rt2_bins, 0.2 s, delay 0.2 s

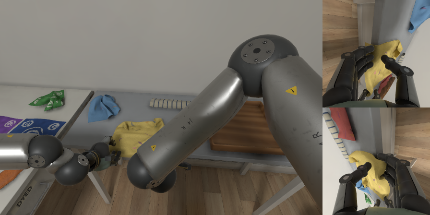R 488 39 15, 72 6 -69, -69 6 -72, 16, tips 0 -21 145, 23 11 147, 0 13 147, -23 11 147. L 483 232 15, 72 -7 -69, 69 6 72, 17, tips 0 21 145, 23 -14 147, 0 -13 147, -23 -13 147. Base. Camera 138 10 551, 75 7 -65, 9 -100 0

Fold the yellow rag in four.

0 127 128 127 128 128 128 254 128 130 128 128 125 128 128 125 128 128 125 128 127 128 127 128 128 128 254 128 126 128 128 131 128 128 130 128 128 130 128 128 128 128
